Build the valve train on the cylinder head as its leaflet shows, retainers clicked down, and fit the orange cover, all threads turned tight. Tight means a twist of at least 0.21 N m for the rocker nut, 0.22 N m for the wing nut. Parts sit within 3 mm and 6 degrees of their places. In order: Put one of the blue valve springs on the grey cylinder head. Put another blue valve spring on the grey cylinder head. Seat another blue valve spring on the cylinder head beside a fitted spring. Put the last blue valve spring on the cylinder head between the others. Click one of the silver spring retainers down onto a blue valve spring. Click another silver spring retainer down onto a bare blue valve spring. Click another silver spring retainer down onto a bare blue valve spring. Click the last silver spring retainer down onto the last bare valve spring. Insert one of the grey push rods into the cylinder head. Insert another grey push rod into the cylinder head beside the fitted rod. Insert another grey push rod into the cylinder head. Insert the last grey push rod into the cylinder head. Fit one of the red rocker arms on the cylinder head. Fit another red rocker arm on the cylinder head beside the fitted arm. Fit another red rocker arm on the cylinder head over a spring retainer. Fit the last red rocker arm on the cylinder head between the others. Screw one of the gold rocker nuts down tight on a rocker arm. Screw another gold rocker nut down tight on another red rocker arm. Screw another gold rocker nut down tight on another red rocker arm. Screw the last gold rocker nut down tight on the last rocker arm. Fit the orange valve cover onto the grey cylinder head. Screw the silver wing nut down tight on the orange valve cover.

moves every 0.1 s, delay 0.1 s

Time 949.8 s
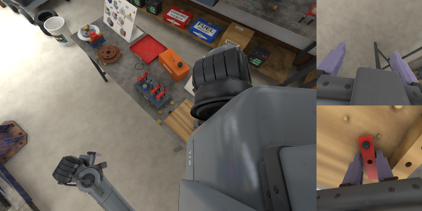C568 R574753309500600500599500487029e576619353 L427685246500600500508500600094e496646191 E415568

R500500500500500500471
hold
hold
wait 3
R500498500
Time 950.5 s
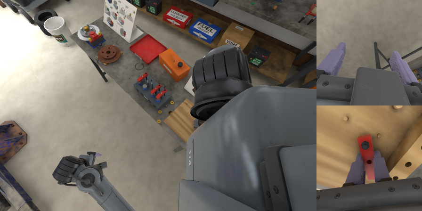C568 R574753309500600500599500487021e576619353 L427685246500600500508500600094e496646191 E415568

R498486502
R493474507
R479472520500503500500
R466474530500505500500
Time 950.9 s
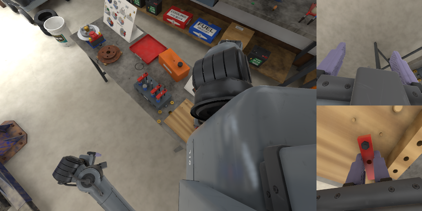C568 R571745311500600500599500486021e575615357 L427685246500600500508500600094e496646191 E415568

R458474536500507500500
R456474537499508500500
R457475537499508500500
R457476537500509500500
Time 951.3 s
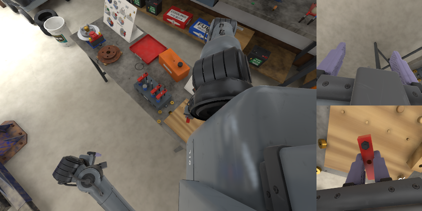C568 R553734327500600500597500475021e564602370 L427685246500600500508500600094e496646191 E415568

R457476537500510499500
R457475538500511499500
R457475538500511500500
R457475537500511500500
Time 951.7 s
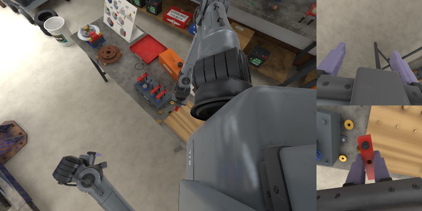C568 R534722344500600500592500460021e551587378 L427685246500600500508500600094e496646191 E415568

R457476538500511500500
R456476539500511500500
R456479539500511500500
R455483539500510500500
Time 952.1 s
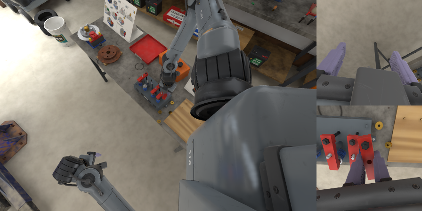C568 R514711361500600500584500445021e542575381 L427685246500600500508500600094e496646191 E415568

R454486539500510500500
R454489539500509500500
R457497538501507500500
R461506534501506500500
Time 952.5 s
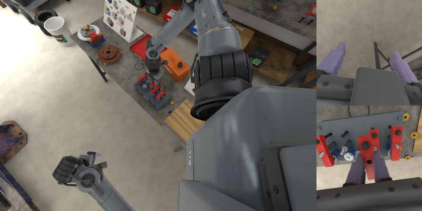C568 R494706379500600500575500434021e541576381 L427685246500600500508500600094e496646191 E415568

R472515523500504500500
R482520514500502500500
R492516506
R498508502
